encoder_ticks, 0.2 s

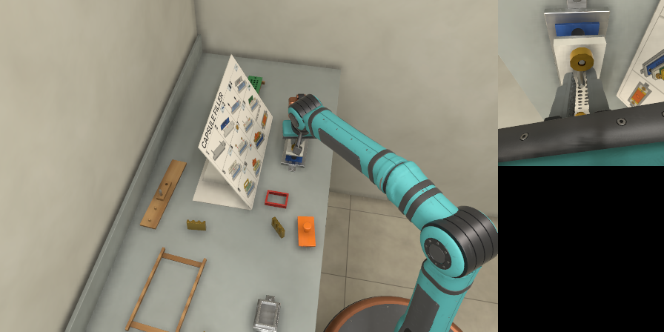R joints 64 2 102 -12 56 32, 324 -635 79, -1 -37 -93, 100 -3 0, 16. Base. Camera 550 377 1185, -4 -64 -77, -100 6 1
2781,2072,3213,1917,2687,2414,16,0,0,2048

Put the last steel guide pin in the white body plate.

2774,2062,3191,1917,2715,2409,16,0,0,2048
